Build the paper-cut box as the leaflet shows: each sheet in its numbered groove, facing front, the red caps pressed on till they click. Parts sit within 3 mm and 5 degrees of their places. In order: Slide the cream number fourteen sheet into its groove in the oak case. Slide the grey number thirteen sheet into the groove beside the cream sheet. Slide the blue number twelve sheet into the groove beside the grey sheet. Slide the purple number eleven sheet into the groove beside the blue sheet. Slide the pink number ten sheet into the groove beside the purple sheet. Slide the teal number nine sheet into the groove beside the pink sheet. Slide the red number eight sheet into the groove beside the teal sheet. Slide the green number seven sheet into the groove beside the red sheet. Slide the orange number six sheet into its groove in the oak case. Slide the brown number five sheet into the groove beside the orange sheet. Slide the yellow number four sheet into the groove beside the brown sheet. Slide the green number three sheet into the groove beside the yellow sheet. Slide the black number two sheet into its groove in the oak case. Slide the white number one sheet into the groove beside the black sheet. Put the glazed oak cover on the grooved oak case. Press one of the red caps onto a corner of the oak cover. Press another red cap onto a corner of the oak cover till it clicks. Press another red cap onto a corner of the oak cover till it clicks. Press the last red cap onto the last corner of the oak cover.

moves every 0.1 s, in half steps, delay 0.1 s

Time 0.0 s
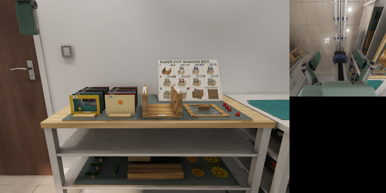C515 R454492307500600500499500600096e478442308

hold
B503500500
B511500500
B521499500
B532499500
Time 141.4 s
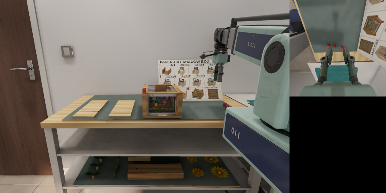C515 R606534468499600500502500600032e602481444

R571612523
R545622516
R526614508
R511582504
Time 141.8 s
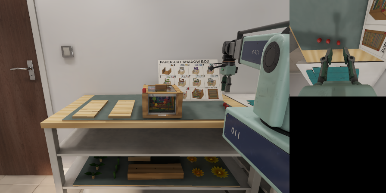C515 R620554473500600500502500600032e614500449

R503546500
hold
R500506500
hold
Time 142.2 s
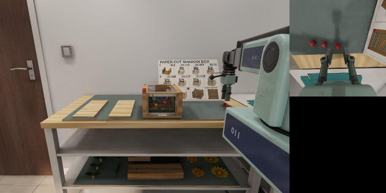C515 R620562473500600500502500600032e614505449

hold
hold
R500518500
R500534500
R500548500
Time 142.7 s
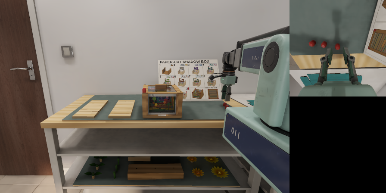C515 R620564473500600500502500600032e614507449

R500548500
R500534500
hold
hold
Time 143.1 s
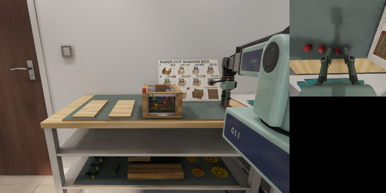C515 R620571473500600500502500600032e614512449

R500500500500500500468
hold
hold
hold
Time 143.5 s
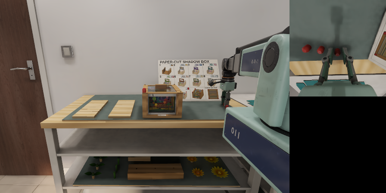C515 R620571473500600500502500600017e614512449

R500494500
R500464500
R500430500
R496394498
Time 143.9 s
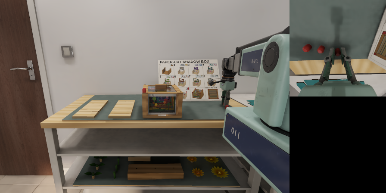C515 R620568473500600500502500600016e614508449

R490374500
R474366500
R456368501
R431382503
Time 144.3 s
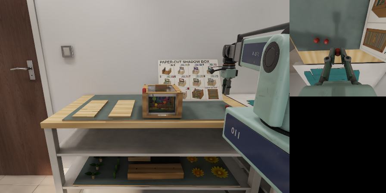C515 R618548473500600500502500600016e611490449

R410398504
R387424504
R372446505
R362468505
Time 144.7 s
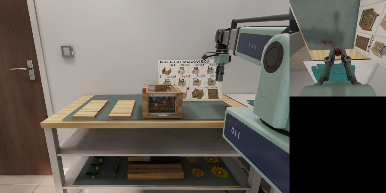C515 R603531473501600500502500600016e597478449

R358484506
R356494507
R355498506
R357500504
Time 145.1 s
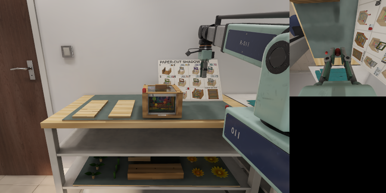C515 R579528475501600500502500600016e576476450

R357500504
R358500506
R356500507
R356500507
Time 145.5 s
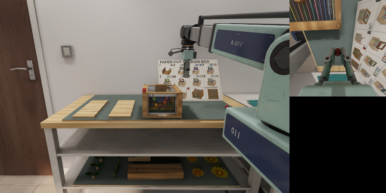C515 R555528475501600500502500600016e556476452

R357500504
R357500504
R357500504
R356500507
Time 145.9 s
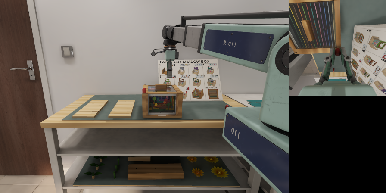C515 R531528476501600500502500600016e535476453

R360502505
R372506505
R391510503
R428512502
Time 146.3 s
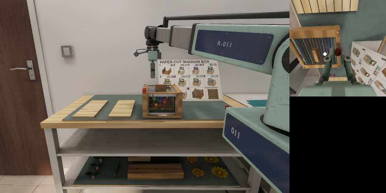C515 R508529477501600500502500600016e516476455

R464510502
hold
R498504501
hold
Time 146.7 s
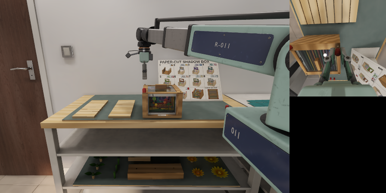C515 R501530478500600500502500600016e512477456

hold
hold
R502512499
R502524499
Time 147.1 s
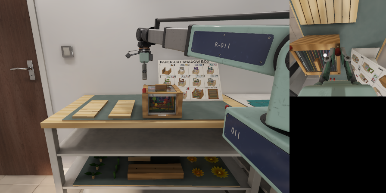C515 R501530478500600500502500600016e512478456

R500534500
R500536500
R500532500
R500526500
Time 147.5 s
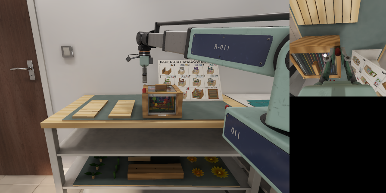C515 R501536478500600500502500600016e512482456

R500522500
R500518500
R500514500
R500514500
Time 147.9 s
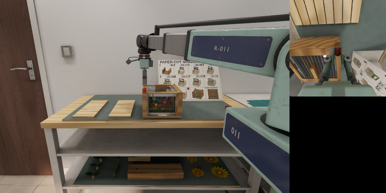C515 R501539478500600500502500600016e512485455

hold
hold
hold
hold
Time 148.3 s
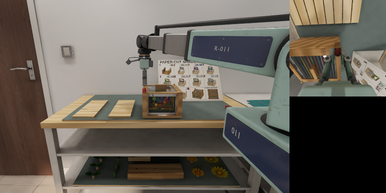C515 R501539478500600500502500600016e512485456

R500504500
R500498500
R500496500
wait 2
R500496500500500500515
hold
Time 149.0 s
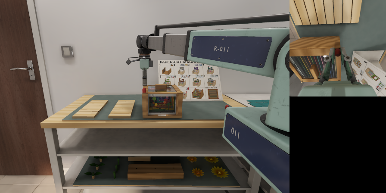C515 R501539478500600500502500600016e512485455

hold
hold
hold
hold
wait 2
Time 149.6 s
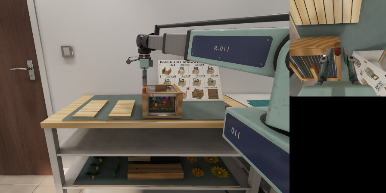C515 R501539478500600500502500600031e512485455

R502496499500498500500
R509472498500490500500
R524446494500482500500
R557448486500476500500
R594466478500474500500
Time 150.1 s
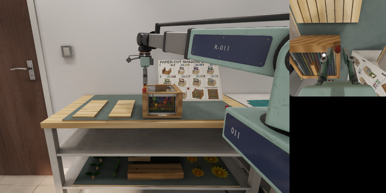C515 R503535477500600500498500600031e514481455

R619486471500474500500
R631496470500474500500
R631500470500474500500
R631500470500474500500
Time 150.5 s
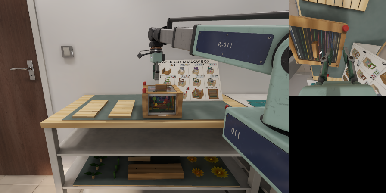C515 R520531473500600500483500598031e529478450

R631500470500472500500
R632500469502472499500
R632500469500472497500
R632500469500474497500
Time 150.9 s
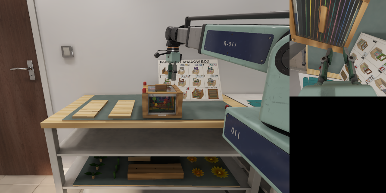C515 R545531468499600500465499594031e553478443

R631500470499474498500
R631500470500474500500
R631500470500474500500
R632500469500474500500
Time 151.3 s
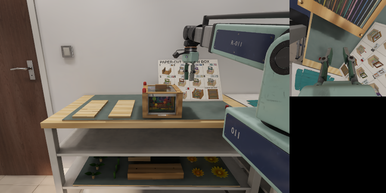C515 R565531463500600500453500588031e567479439

R632502469499472498500
R631506470500472497500
R629516471500472497500
R626530471502476499500
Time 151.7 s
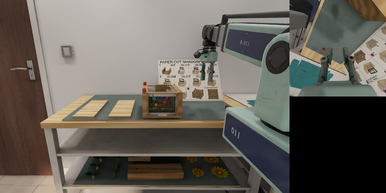C515 R590531457500600500438500578031e590480432

R618552472500482500500
R604572475
R584594481
R563610487
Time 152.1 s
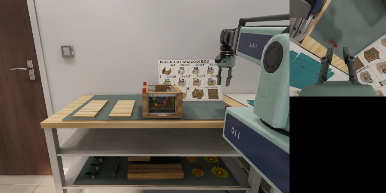C515 R609540453499600500431499572031e605489428

R541616491
R524608494
R510576497
R503542498
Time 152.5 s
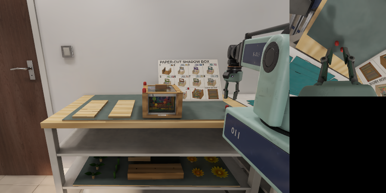C515 R616557452499600500431500572031e609500427

R502516499
R500506500
hold
hold
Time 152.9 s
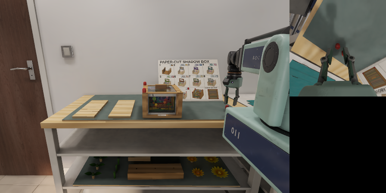C515 R616562451500600500431500572031e610505427

hold
R500518500
R499534498
R499548498
